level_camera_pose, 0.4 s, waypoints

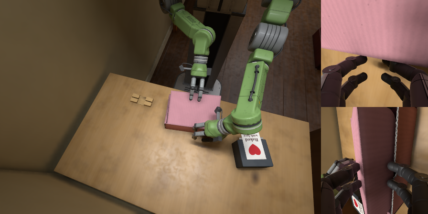R 122 650 364, -13 67 -73, 12 74 66, 48, tips 18 -32 146, 18 31 147, -18 32 147, -18 -32 147. L 135 695 191, -40 91 7, 90 41 -15, 26, tips 19 21 146, 18 -21 147, -18 -21 147, -18 21 146. Base. Camera 1561, -6 90 43, 100 6 0
R530662341487567427512574566048t500500500i500500500m500500500r500500500 L534674298460591507590541485026t500500500i500500500m500500500r500500500 B500500500

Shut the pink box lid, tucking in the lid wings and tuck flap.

R531665342490580441514560578031t500506499i500490498m500489498r500510498 L534674298460591507590541485025i500499500
